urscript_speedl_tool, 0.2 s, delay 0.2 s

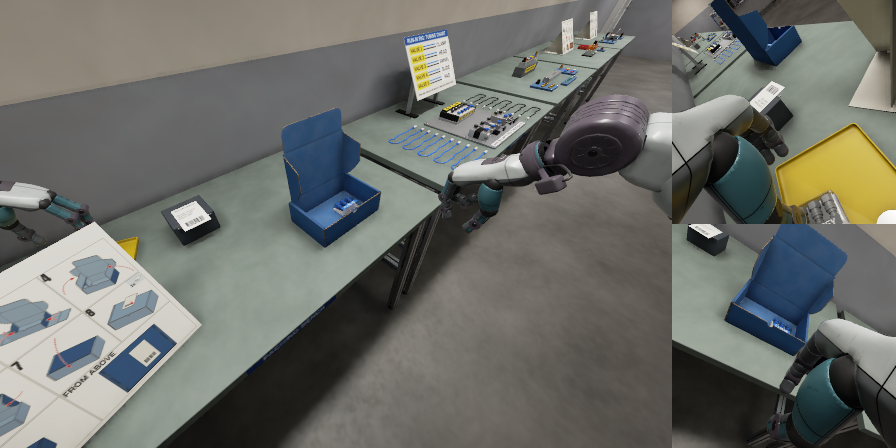R 267 375 402, 0 100 -1, -60 1 80, 16, tips 21 33 153, 23 83 155, 9 55 93. L -683 452 430, 1 100 2, -91 2 -41, 66, tips 21 -15 153, 30 -101 155, 5 -101 154. Base. Camera 586, 0 70 72, 100 0 0

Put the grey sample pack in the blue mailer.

speedl(in_tool([0.000, 0.000, 0.000, 0.00, 0.00, 0.00]), a=5) # right
rq_move(222) # right
set_thumb([0.000, 0.000, 0.000]) # right
set_index([0.000, 0.000, 0.000]) # right
set_middle([0.000, 0.000, 0.000]) # right
speedl(in_tool([-0.002, 0.001, 0.001, 0.00, 0.00, 0.00]), a=5) # left
rq_move(113) # left
set_thumb([0.000, 0.000, 0.000]) # left
set_index([0.000, 0.000, 0.000]) # left
set_middle([0.000, 0.000, 0.000]) # left
set_base([0.000, 0.000, 0.00])
